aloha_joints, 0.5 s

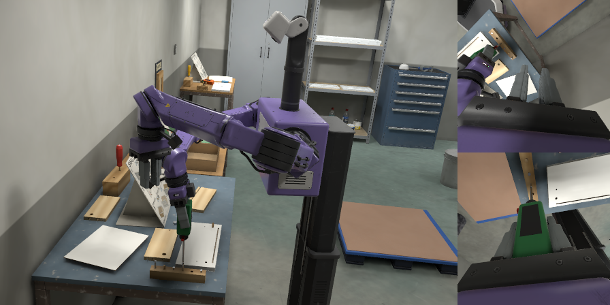R joints 82 -14 91 65 59 111 51, 380 185 218, -24 3 -97, -13 -99 0, 46. L joints 135 63 60 101 -28 -120 22, 481 330 406, 0 0 -100, 80 60 0, 22. Torso joints 828. Base. Camera 398 1413 878, -10 -94 -33, -99 9 7
[2.357, 1.094, 1.043, 1.756, -0.491, -2.092, 0.383, 0.24, 1.428, -0.252, 1.597, 1.139, 1.037, 1.930, 0.894, 0.49, 0.828, 0.000, 0.000, 0.000]

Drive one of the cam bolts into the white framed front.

[2.357, 1.095, 1.043, 1.759, -0.492, -2.091, 0.383, 0.24, 1.417, -0.254, 1.592, 1.137, 1.033, 1.920, 0.898, 0.38, 0.828, 0.000, 0.000, 0.000]
